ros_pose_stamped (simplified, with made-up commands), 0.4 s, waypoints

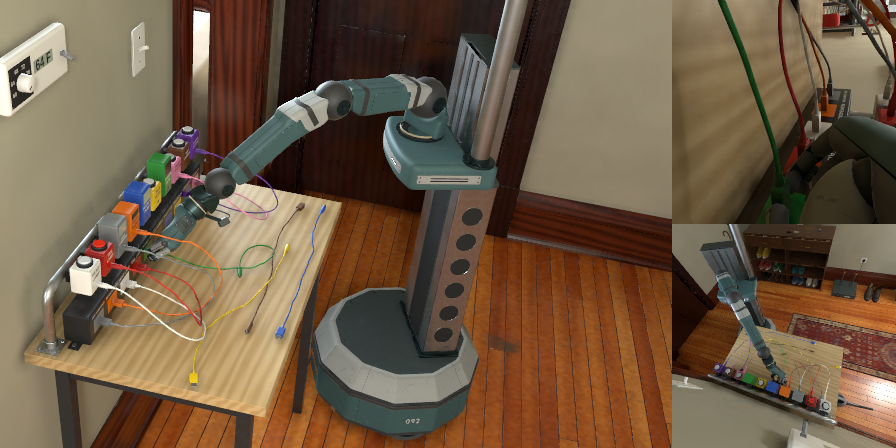R 807 364 32, 67 -24 -71, 33 94 -1, 5, tips 18 32 106, 18 60 108, 6 45 63. Base. Camera 769 1991 1216, -20 -81 -55, -98 17 11
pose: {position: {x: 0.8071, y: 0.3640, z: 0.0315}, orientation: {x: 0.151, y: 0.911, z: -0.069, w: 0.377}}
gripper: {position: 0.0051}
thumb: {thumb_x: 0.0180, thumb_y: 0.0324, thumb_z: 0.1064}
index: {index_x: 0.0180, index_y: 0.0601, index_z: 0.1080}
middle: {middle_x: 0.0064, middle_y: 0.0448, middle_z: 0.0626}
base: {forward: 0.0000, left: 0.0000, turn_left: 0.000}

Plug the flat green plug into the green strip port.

pose: {position: {x: 0.8081, y: 0.3638, z: 0.0317}, orientation: {x: 0.152, y: 0.911, z: -0.068, w: 0.377}}
gripper: {position: 0.0000}
thumb: {thumb_x: 0.0196, thumb_y: 0.0520, thumb_z: 0.0942}
index: {index_x: 0.0220, index_y: 0.0412, index_z: 0.0958}
middle: {middle_x: 0.0065, middle_y: 0.0445, middle_z: 0.0632}
